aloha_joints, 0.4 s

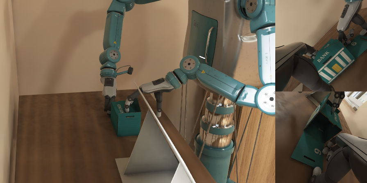R joints 88 14 -135 77 -33 3 121, 480 -16 -2, 3 6 -100, 34 94 7, 27, tips 16 18 107, 16 75 108, 6 44 75. L joints 9 35 -44 129 -11 -68 50, 405 140 74, 25 -4 -97, -96 15 -25, 96, tips 15 13 123, 21 -106 124, 4 -106 125. Torso joints 316. Base. Camera 830 1206 633, -32 -86 -39, -94 33 5
[0.156, 0.617, -0.766, 2.256, -0.196, -1.181, 0.874, 1.00, 0.015, 0.013, 0.123, 0.021, -0.106, 0.124, 0.004, -0.106, 0.125, 1.539, 0.238, -2.358, 1.352, -0.570, 0.046, 2.116, 0.28, 0.016, 0.018, 0.107, 0.016, 0.075, 0.108, 0.006, 0.044, 0.075, 0.316, 0.000, 0.000, 0.000]

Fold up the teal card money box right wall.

[0.163, 0.616, -0.767, 2.244, -0.166, -1.192, 0.866, 0.92, 0.016, 0.012, 0.123, 0.021, -0.105, 0.124, 0.005, -0.096, 0.127, 1.509, 0.273, -2.304, 1.361, -0.589, 0.045, 2.084, 0.26, 0.017, 0.019, 0.106, 0.016, 0.075, 0.107, 0.006, 0.044, 0.075, 0.316, 0.000, 0.000, 0.000]
